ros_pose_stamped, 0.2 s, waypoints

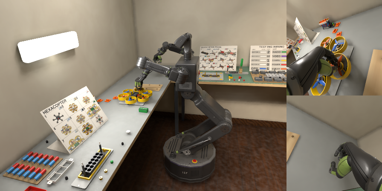R 399 -394 1009, 1 0 -100, 94 -34 1, 11, tips 17 29 106, 18 65 108, 6 44 74, -10 40 66, -21 39 59. L 465 34 883, 3 5 -100, -62 -78 -6, 8, tips 12 -37 123, 23 -61 125, 6 -58 124, -10 -40 65, -21 -39 59. Base. Camera -224 1730 1590, 33 -86 -39, -94 -33 -8
right_pose: {position: {x: 0.3986, y: -0.3942, z: 1.0089}, orientation: {x: 0.819, y: 0.574, z: 0.006, w: 0.001}}
right_gripper: {position: 0.0106}
right_thumb: {thumb_x: 0.0174, thumb_y: 0.0289, thumb_z: 0.1064}
right_index: {index_x: 0.0177, index_y: 0.0650, index_z: 0.1078}
right_middle: {middle_x: 0.0058, middle_y: 0.0439, middle_z: 0.0738}
right_ring: {ring_x: -0.0097, ring_y: 0.0400, ring_z: 0.0660}
right_little: {little_x: -0.0212, little_y: 0.0387, little_z: 0.0592}
left_pose: {position: {x: 0.4649, y: 0.0335, z: 0.8826}, orientation: {x: -0.943, y: 0.330, z: -0.004, w: 0.030}}
left_gripper: {position: 0.0082}
left_thumb: {thumb_x: 0.0117, thumb_y: -0.0367, thumb_z: 0.1235}
left_index: {index_x: 0.0234, index_y: -0.0614, index_z: 0.1253}
left_middle: {middle_x: 0.0063, middle_y: -0.0583, middle_z: 0.1241}
left_ring: {ring_x: -0.0103, ring_y: -0.0401, ring_z: 0.0649}
left_little: {little_x: -0.0212, little_y: -0.0388, little_z: 0.0586}
base: {forward: 0.0000, left: 0.0000, turn_left: 0.000}

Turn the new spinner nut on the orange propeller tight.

right_pose: {position: {x: 0.3984, y: -0.3934, z: 1.0093}, orientation: {x: 0.819, y: 0.574, z: 0.005, w: 0.001}}
right_gripper: {position: 0.0105}
right_thumb: {thumb_x: 0.0174, thumb_y: 0.0287, thumb_z: 0.1065}
right_index: {index_x: 0.0171, index_y: 0.0646, index_z: 0.1076}
right_middle: {middle_x: 0.0057, middle_y: 0.0439, middle_z: 0.0732}
right_ring: {ring_x: -0.0097, ring_y: 0.0399, ring_z: 0.0657}
right_little: {little_x: -0.0210, little_y: 0.0387, little_z: 0.0593}
left_pose: {position: {x: 0.4657, y: 0.0337, z: 0.8820}, orientation: {x: -0.847, y: 0.530, z: -0.011, w: 0.023}}
left_gripper: {position: 0.0000}
left_thumb: {thumb_x: 0.0166, thumb_y: -0.0485, thumb_z: 0.1198}
left_index: {index_x: 0.0225, index_y: -0.0545, index_z: 0.1231}
left_middle: {middle_x: 0.0063, middle_y: -0.0536, middle_z: 0.1230}
left_ring: {ring_x: -0.0103, ring_y: -0.0399, ring_z: 0.0624}
left_little: {little_x: -0.0202, little_y: -0.0388, little_z: 0.0556}
base: {forward: 0.0000, left: -0.0001, turn_left: 0.000}
